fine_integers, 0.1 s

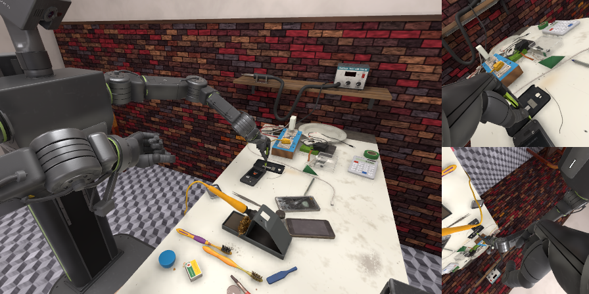R 486 -6 316, 60 76 -24, -79 54 -29, 16, tips 14 20 91, 14 59 92, 5 37 62, -8 34 56, -18 33 50. L 566 477 78, 21 2 -98, -24 -97 -7, 0, tips 17 -29 104, 14 -45 106, 5 -38 53, -8 -34 48, -17 -32 45. Camera 762 -319 558, -40 78 -48, 89 46 0
48595,-560,31624,-10337,15108,4282,1552,1398,1956,9082,1416,5863,9172,543,3674,6213,-834,3383,5568,-1814,3321,4996,56556,47653,7806,-30590,3854,-3216,0,1727,-2923,10443,1371,-4549,10570,533,-3769,5294,-804,-3426,4800,-1707,-3152,4541

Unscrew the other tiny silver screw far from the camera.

48542,-537,31648,-10338,15102,4280,1535,1416,1886,9121,1474,5886,9174,545,3609,6197,-838,3386,5538,-1756,3305,4986,56571,47784,8314,-30330,6586,-3139,0,1601,-4934,9616,1757,-2471,9576,532,-3772,5290,-817,-3435,4769,-1693,-3231,4507
